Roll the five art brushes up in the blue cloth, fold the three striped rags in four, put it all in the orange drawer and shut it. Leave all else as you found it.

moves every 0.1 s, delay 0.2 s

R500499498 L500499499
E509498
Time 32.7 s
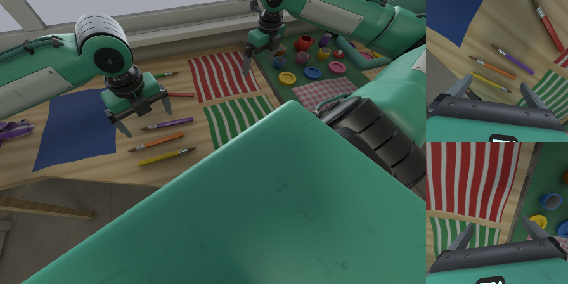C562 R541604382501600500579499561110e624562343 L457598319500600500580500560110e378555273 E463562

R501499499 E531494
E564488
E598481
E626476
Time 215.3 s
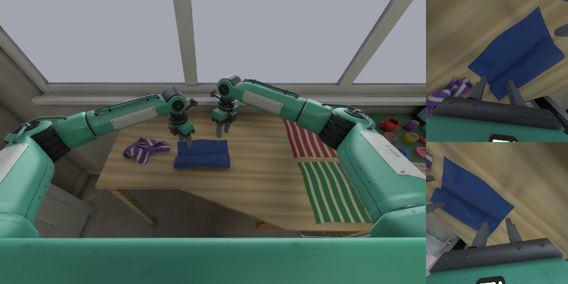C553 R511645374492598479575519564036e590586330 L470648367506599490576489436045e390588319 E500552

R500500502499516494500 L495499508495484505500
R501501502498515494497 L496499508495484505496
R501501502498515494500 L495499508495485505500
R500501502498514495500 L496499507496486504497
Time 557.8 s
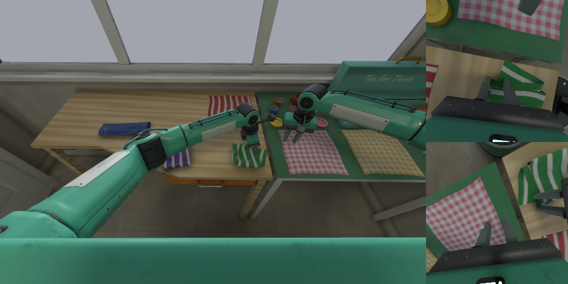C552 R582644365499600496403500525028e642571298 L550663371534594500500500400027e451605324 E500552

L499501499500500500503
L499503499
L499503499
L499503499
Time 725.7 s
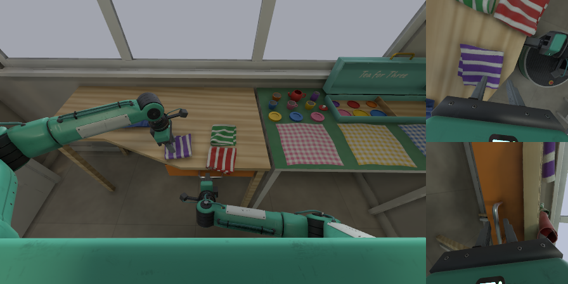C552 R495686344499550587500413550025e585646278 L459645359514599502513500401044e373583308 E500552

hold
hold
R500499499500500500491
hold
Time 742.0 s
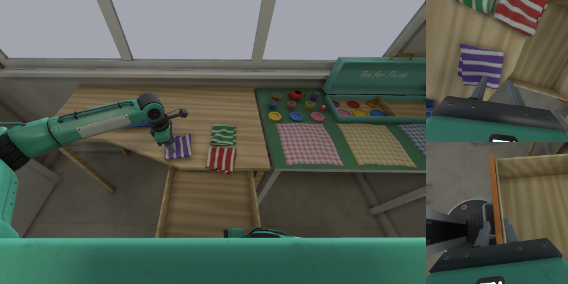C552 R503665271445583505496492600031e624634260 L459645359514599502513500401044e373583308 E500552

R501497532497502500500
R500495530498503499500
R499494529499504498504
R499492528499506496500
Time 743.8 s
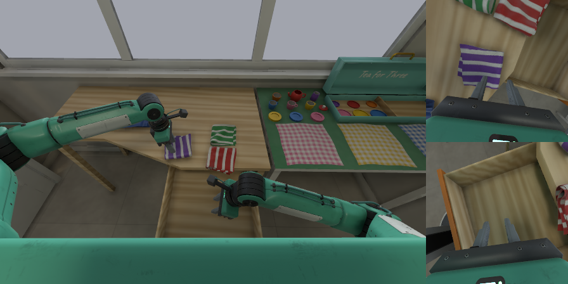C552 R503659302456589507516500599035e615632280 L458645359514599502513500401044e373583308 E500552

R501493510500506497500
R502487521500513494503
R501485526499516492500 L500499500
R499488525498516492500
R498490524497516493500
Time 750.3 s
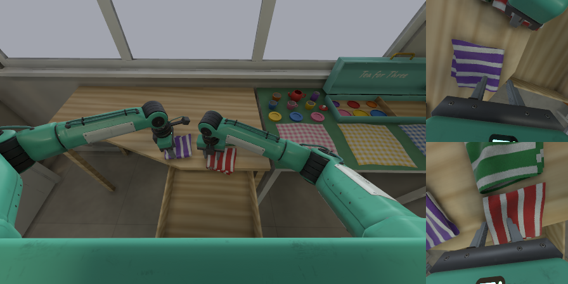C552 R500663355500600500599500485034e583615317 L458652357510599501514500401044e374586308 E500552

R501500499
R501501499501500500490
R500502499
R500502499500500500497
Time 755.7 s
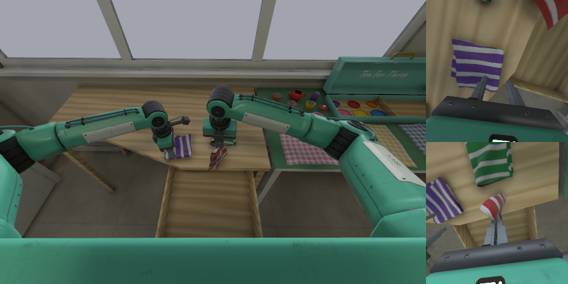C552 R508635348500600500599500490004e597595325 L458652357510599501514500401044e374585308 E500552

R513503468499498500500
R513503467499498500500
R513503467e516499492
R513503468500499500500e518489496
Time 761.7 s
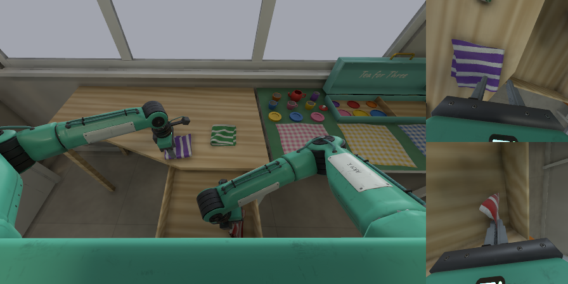C552 R522675292541591500591459501003e585606322 L458652358510599501514500401044e374586308 E500552

R488508500501500495500e472494509
R486510500501500494500e466492510
R485510499500500494500e464492509
R486509499500500494500e468498504
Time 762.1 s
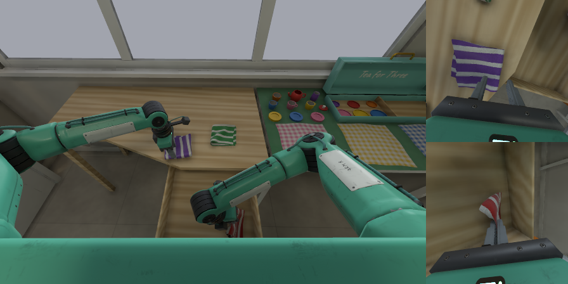C552 R518678291547588501588453501003e575605326 L458652358510599501514500401044e374586308 E500552

R487509499500500493500e471503499
R488510499500500493500e470501499
R487510499500500493500e466496501
R487510500501500493500e468499499
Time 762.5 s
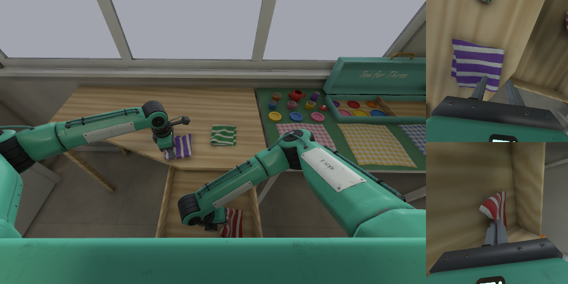C552 R512682291555583500583445501003e561604326 L458652358510599501514500401044e374586308 E500552

R487510499501500493500e472505494
R489510499500500493500
R490508499500500493500
R492507499500500494500
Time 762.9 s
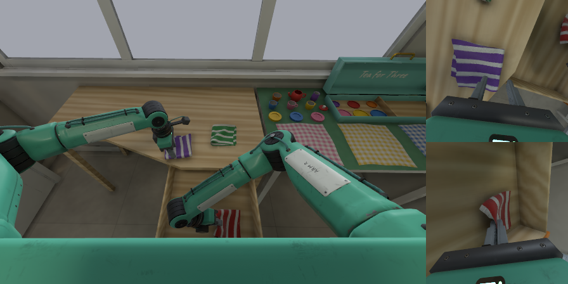C552 R506687291565576500576435501003e549606324 L458652358510599501514500401044e375586308 E500552

R494505499500500496500
R497503500501500497500
R498501500 L501499499
hold
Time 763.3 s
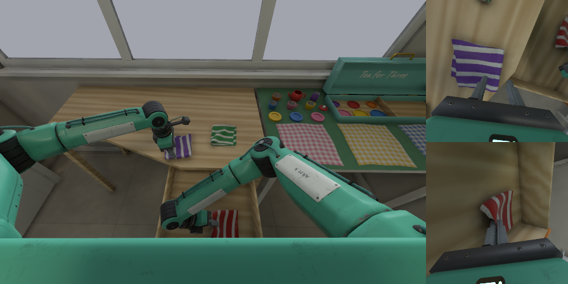C552 R504689291570572501572430501003e543608321 L458652358510599501514500401044e375586308 E500552

hold
hold
R501500499500500500510
R501500499500500500505
R500499499
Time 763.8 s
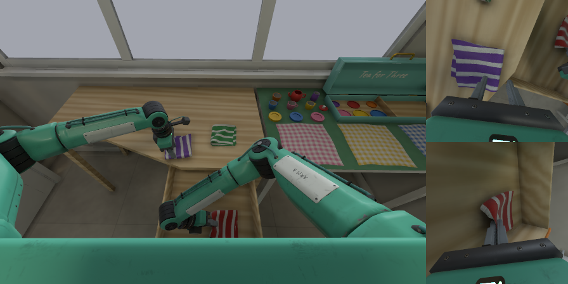C552 R504689291570572501572430501004e543608321 L458652358510599501514500401044e375586308 E500552

hold
R500499499500500500512
R500499499
R498498499500500500511
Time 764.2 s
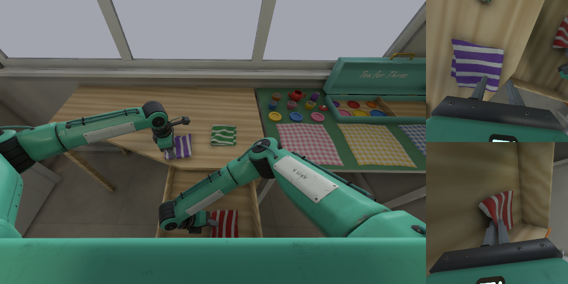C552 R504689291570572501572430501007e543608321 L458652358510599501514500401044e375586308 E500552

R495497500
R492495499
R489493499
R487491499
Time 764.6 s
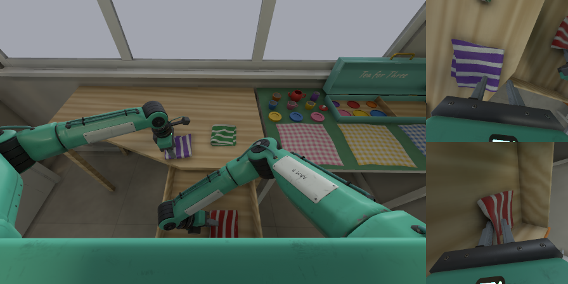C552 R502689291570572501572430501020e541608321 L458652358510599501514500401044e375586308 E500552

R486490499
R488489499500500500504
R491489499
R495488500500500502500
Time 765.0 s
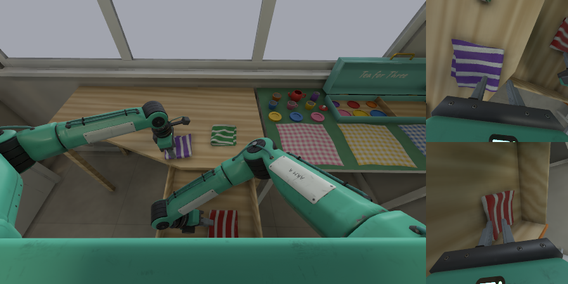C552 R496685291570572501572430501020e537607320 L458652358510599501514500401044e375586308 E500552

R498487500500500504500e505490508
R501485502500500508500
R502483503500500512500e520482515
R503481503500500515503e525478517
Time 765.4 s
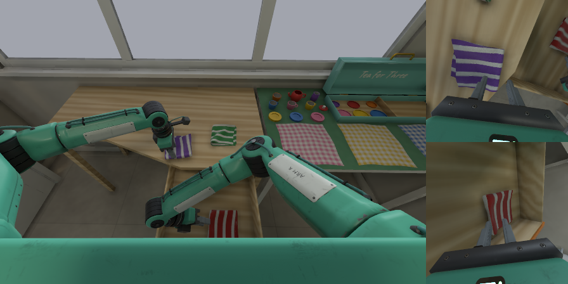C552 R494680291567574501574433501024e539604323 L458652358510599501514500401044e375586308 E500552

R503480503500500517500e530478517
R503481503500500518500
R502482504500500517500
R502486503500500514503
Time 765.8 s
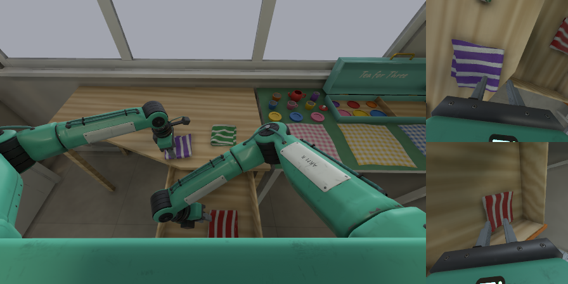C552 R495672293549587501587451501027e551595330 L458652357510599501514500401044e375586308 E500552

R501490502499500510500
R501494500499500506500
R501497500500500502500
hold
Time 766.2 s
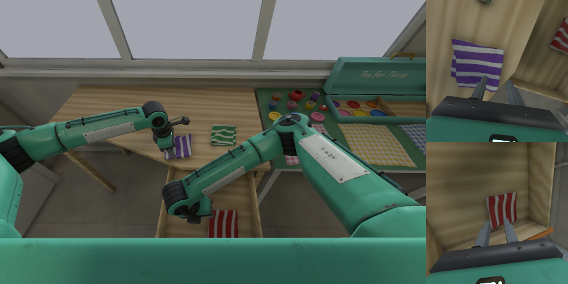C552 R495667294531595500595469501030e560593332 L458652357510599501514500401044e374586308 E500552

hold
hold
hold
R502495504500500503500
R504489510500501506503
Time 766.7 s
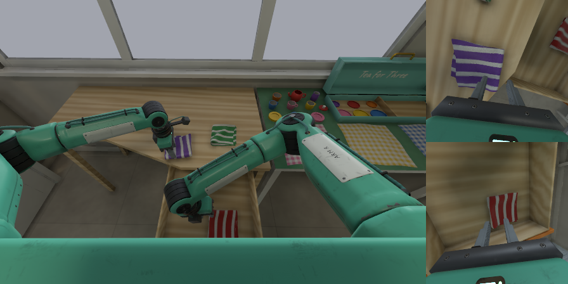C552 R495667294531595500595469501030e560593332 L458652357510599501514500401044e375586308 E500552

R507483517500501509500
R508479521500501510500
R508477526500501511500
R508477528500501512500
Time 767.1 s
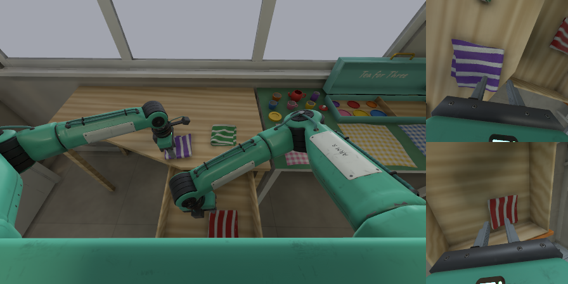C552 R497662300522597500597478500033e571588333 L458652357510599501514500401044e375586308 E500552

R508478530500501511500e538483498
R507480531500501510500e535484497
R506485532500501508503e527485497
R505490531500501505500e520491497
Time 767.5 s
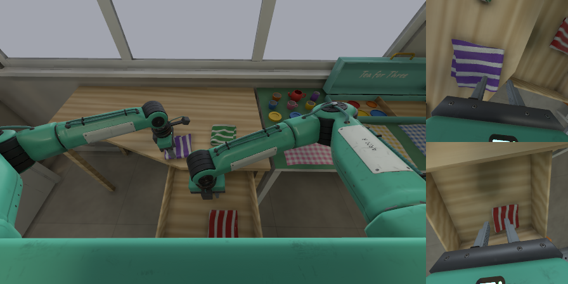C552 R500653312507600500600493499033e587581333 L458652357510599501514500401044e374586308 E500552

R503494533e511493499
R501497534501501501500e505495500
R501499537e500494501
R501499540501501500503
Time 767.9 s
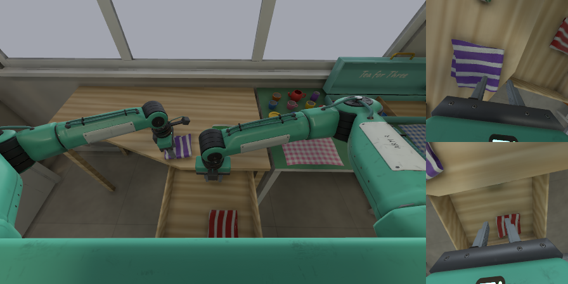C552 R501649326500600500600500497036e592577332 L458652357510599501514500401044e374586308 E500552

R501499544
R501499546502501500500
R501498547 L501500499
R501498547 L502502500
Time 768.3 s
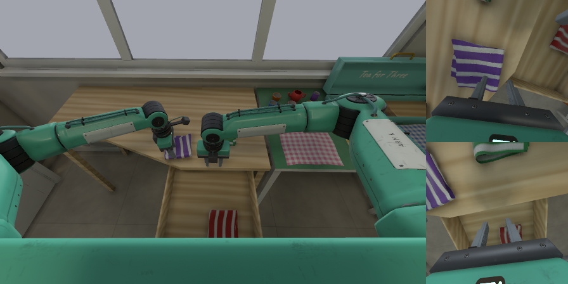C552 R501650343500600500600500496039e591576333 L458652357510599501514500401044e374586308 E500552

R501498547502500500500e488496504 L503505501500500501500
R501498546502501500503e487496504 L503507501500499502500
R501498543502501500500e485498504 L503508501500498502500
R501499541e483499504 L504509502500498502500
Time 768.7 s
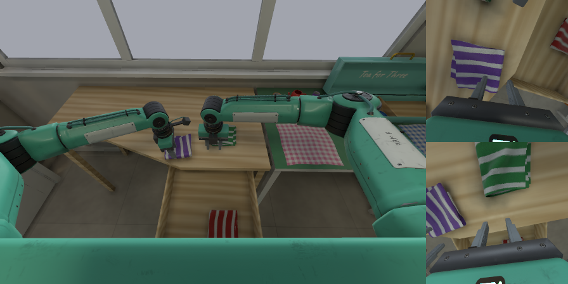C552 R501649366501600502600499495043e587574334 L459654358509600501514500401044e376586309 E500552

R500498538502500500500 L505510502500499503500
R501498534 L504510502500499503500
R501498529502501500500 L504509502500499502500
R501499523502501500503 L504507501500499502500
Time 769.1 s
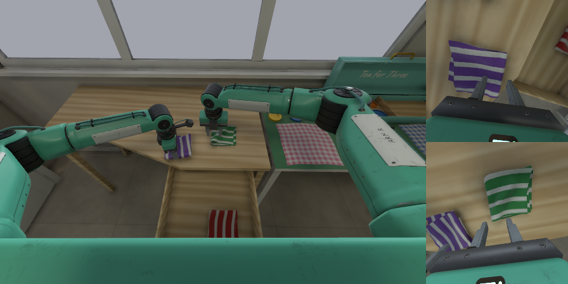C553 R501649380501600504600500495042e580574335 L460658359506600501516500401044e379588311 E500552

R500499516 L503505501
R500499509 L502503501500499501500
R500498504
hold
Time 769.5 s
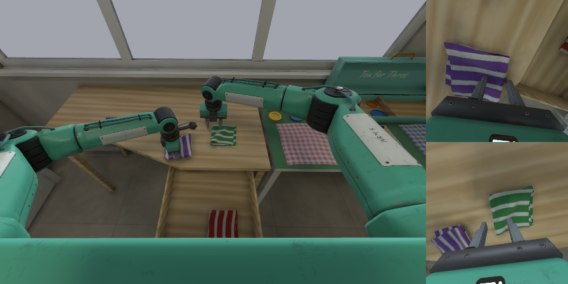C553 R501649389501600505600499494045e576574336 L461661360503600501518500402044e381590312 E500552

R501499499
hold
hold
R501502498
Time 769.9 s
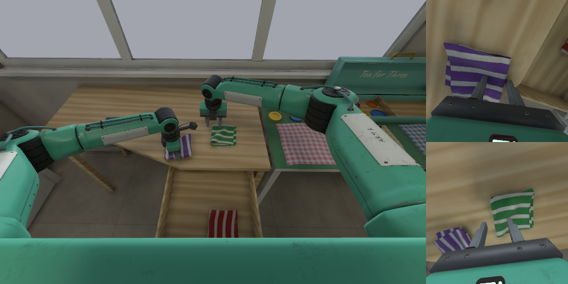C553 R501649390501600505600500494045e576574336 L461661360503600501518500402044e381590312 E500552

R502506498499500501500
R502510497
R502513497498500500500
R502515496498500500500
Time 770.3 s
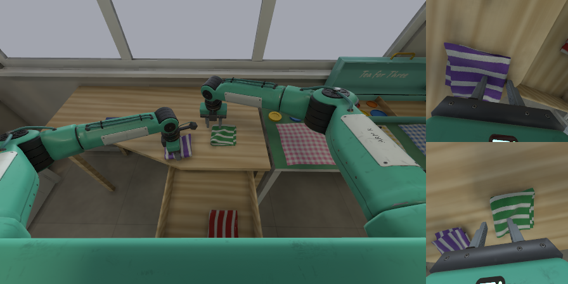C553 R502651390500600504600500494045e576576335 L461661360503600501518500402044e381590312 E500552

R502515496498500500500e496507498
R502514496498500501500
R502512497
R501510497499500500500
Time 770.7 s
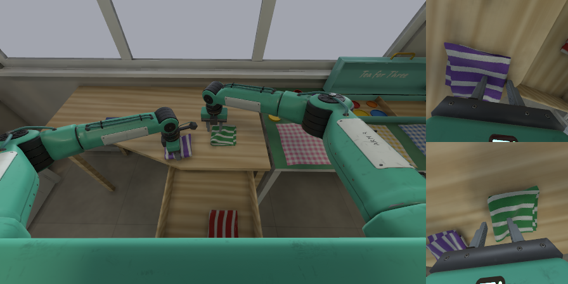C553 R502658388500600501600500494045e575579335 L461661360503600501518500402044e381590312 E500552

R501506498
hold
hold
R501499499
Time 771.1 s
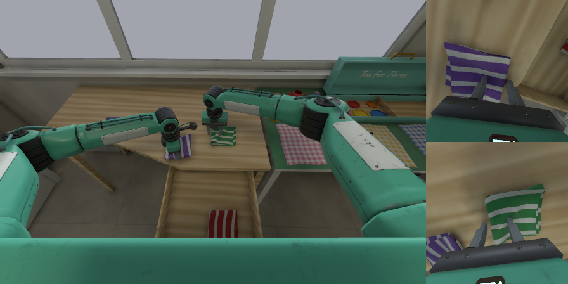C553 R502662388500600500600500494045e575581334 L461661360503600501518500402044e382590312 E500552

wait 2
R501500499 L500501499
R501501499 L501502499
R500502499 L501502499
R500502499 L501501499
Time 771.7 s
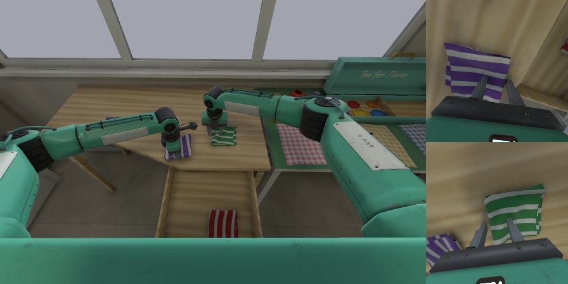C553 R502662388500600500600500494045e575582334 L461662360503600501518500402044e382590312 E500552

R500502499 L500502499
R501501499 L500502499
hold
R501500499
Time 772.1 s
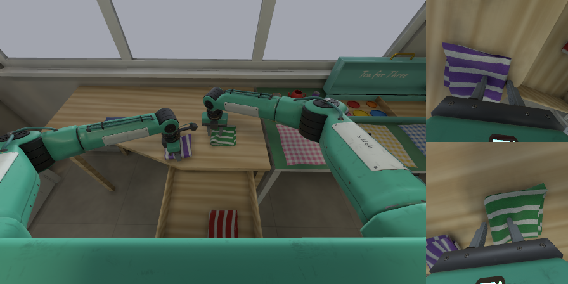C553 R502663388500600500600500494045e574582334 L461663360503600501518500402044e382591312 E500552

hold
hold
hold
R501498499500500500488 L501500499500500500490
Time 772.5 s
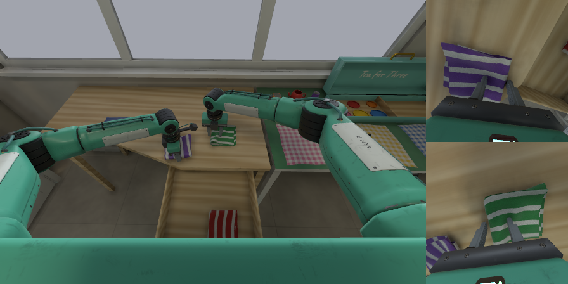C553 R502664388500600500600500494045e574582334 L461663360503600501518500402044e382591312 E500552

hold
hold
R500500499
R500501499500500501490 L500500499500500500490
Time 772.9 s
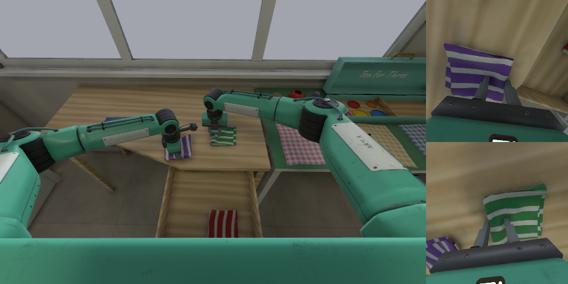C553 R502664388500600500600500494033e574582334 L461663360503600501518500402035e382591312 E500552

R500502499 L500501499500500500490
R501502499500500500497 L501501499500500500497
L501501499
R501501499 L500502499
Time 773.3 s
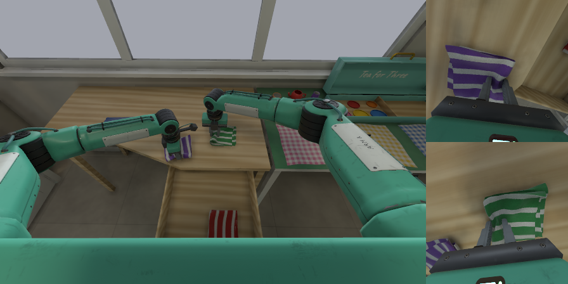C552 R502664388500600500600500494021e574583334 L461663360503600501518501402025e382591312 E500552

L500502499499500500508
R501502499
hold
R501501499500500500490 L500501498500500500490
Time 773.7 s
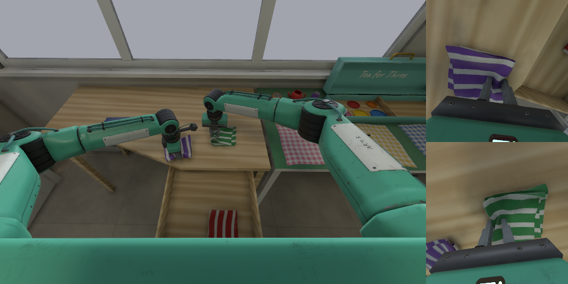C552 R502664388500600500600500494021e574583334 L461663360503600501518500402023e382591312 E500552

L500502498500500500490
R501502499 L501502499500500500497
R501502499
L500502498499500500500
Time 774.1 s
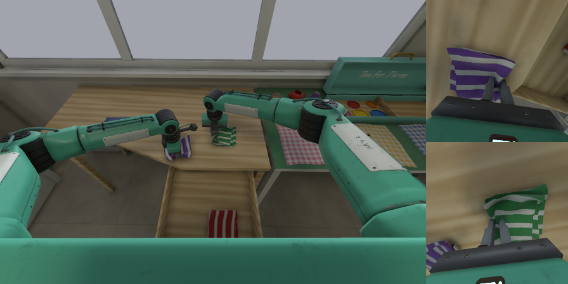C552 R502664388500600500600500494013e574583334 L462663360503600502518501402013e382591312 E500552

L500501498
R501501499500500500494 L500502499499500500493
R501501499500500500494 L501502499500500500494
R501502499500500500495
L500501499
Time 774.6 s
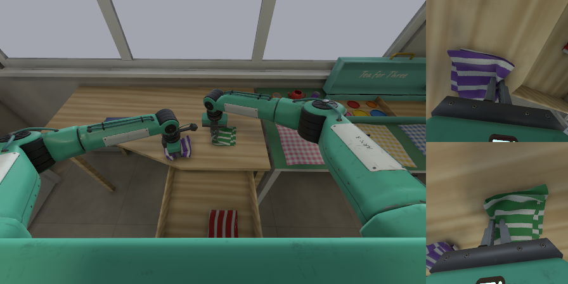C552 R502664388500600500600500494005e574583334 L461663360503600501518500402006e382591312 E500552

hold
R500502499 L501502499
hold
R501501499
hold
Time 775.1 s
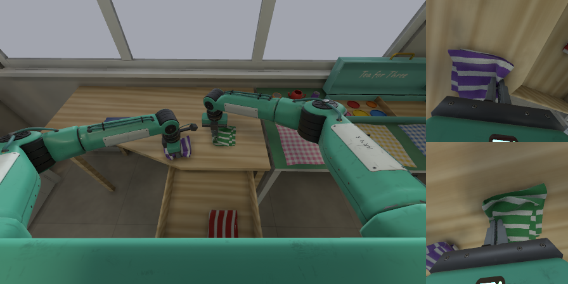C552 R502664388500600500600500494003e574583334 L461663360503600501518501402006e382591312 E500552

R501502499 L500501499
hold
hold
L501502499
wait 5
L500501499
hold
R500501499 L501502499
hold
hold
R501502499
L500501499
hold
L501502499
hold
hold
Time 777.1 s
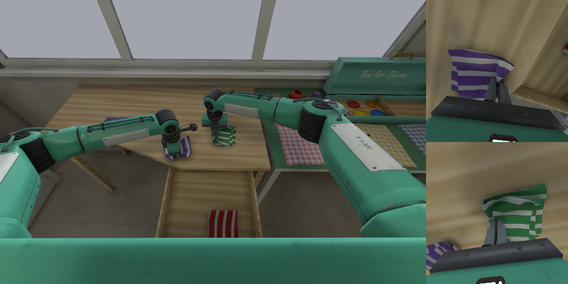C552 R502664388500600500600500494003e574583334 L461663360503600501518501402007e382591312 E500552

hold
hold
hold
L500501499
hold
hold
L501502499
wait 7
L500501499
hold
L501502499
hold
R500501499
hold
R501502499
hold
L500501499
hold
hold
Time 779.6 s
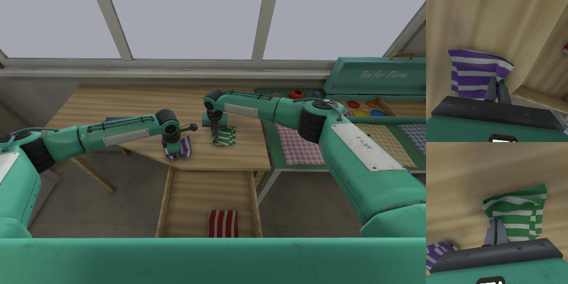C552 R502664388500600500600500494003e574583334 L461663360503600501518501402007e382591312 E500552

hold
R500499499 L501499499
R501496499 L501496499499500500500
R501492499 L501491500
R501488499 L500487501
R500486498 L500486500
R500486498 L501486500500500500490
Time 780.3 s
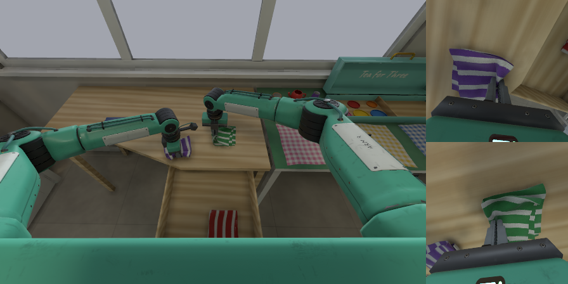C553 R502661388500600500600500494003e575582334 L461660360503600500518500402006e382590312 E500552

R501486499 L501486500
R501488499 L501488500
R501491499 L500491500
R500493499 L500494500
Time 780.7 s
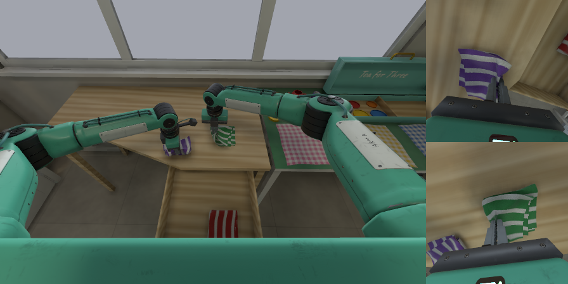C553 R502657388500600500600500494003e576579335 L461656360503600500518500402005e381588313 E500552

L500496500
hold
L501499499
hold
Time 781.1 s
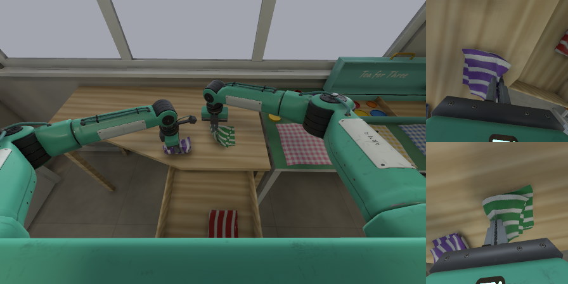C553 R502655388500600500600500494003e576579335 L461654361503600500518499402005e381587313 E500552

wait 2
R502493499
R503485499500501500500
R504477498
R503474497e505485502
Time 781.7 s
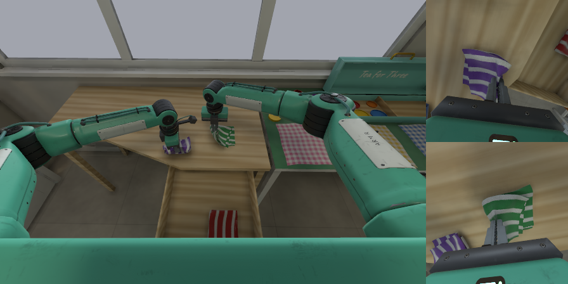C553 R503653388500600500600500494003e577577335 L461654361503600500518499402005e381587313 E500552

R504470498
R506469497
R506468497
R506470496
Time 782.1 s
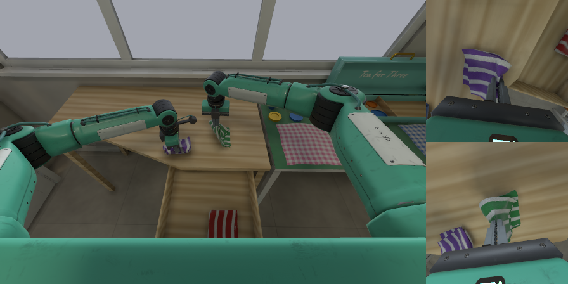C553 R504642387500600500600500493003e581571336 L461654361503600500518499402005e381587313 E500552

R507472497
R507477496499500500500
R506482496
R507488495
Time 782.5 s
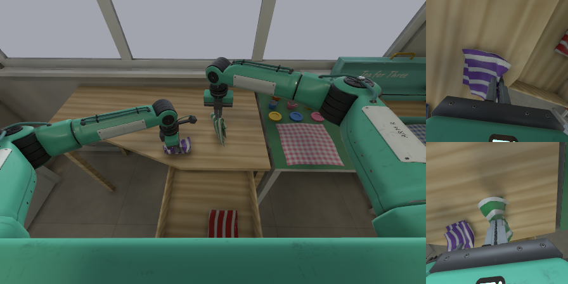C553 R507629386500600500600500493003e585566336 L461654361503600500518499402005e381587313 E500552

R508493493e507494499
R508497489
R508498483
R509499478
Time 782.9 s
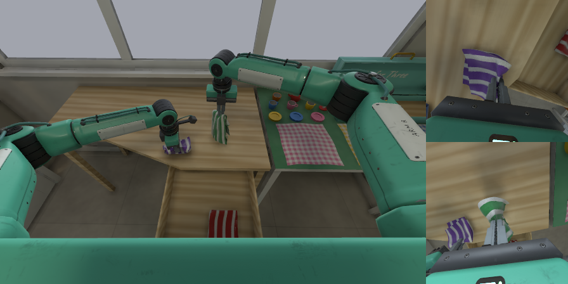C553 R509626384500600500600500493003e589563335 L461654361503600500518499402005e381587313 E500552

R510499473
R510500470500499500500
R510500466
R511499463
